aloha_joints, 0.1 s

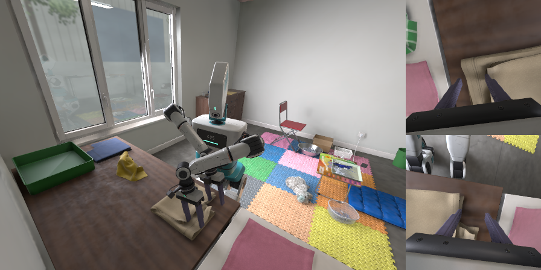R joints 127 -11 -121 97 -49 39 91, 343 151 791, 3 26 -97, 12 96 26, 70. L joints 115 11 -125 81 -68 79 51, 515 129 798, 3 25 -97, -12 -96 -26, 70. Torso joints 207. Base. Camera 974 416 1478, -79 -45 -41, -51 86 3
[2.016, 0.195, -2.188, 1.414, -1.189, 1.374, 0.896, 0.54, 2.225, -0.199, -2.116, 1.694, -0.862, 0.687, 1.592, 0.55, 0.207, 0.000, 0.000, 0.000]

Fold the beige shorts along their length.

[2.018, 0.205, -2.192, 1.420, -1.192, 1.374, 0.891, 0.54, 2.219, -0.211, -2.115, 1.679, -0.862, 0.688, 1.592, 0.55, 0.207, 0.000, 0.000, 0.000]
